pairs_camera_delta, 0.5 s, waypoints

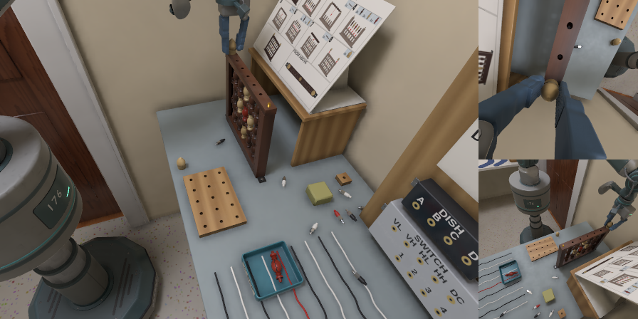R -36 -348 850, -4 68 73, -93 24 -27, 26. Camera 690, 4 -67 -74

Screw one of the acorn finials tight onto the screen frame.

position x=+0 y=-5 z=+4 rotation rx=-0.4 ry=+15.7 rz=+17.4 grip=-26
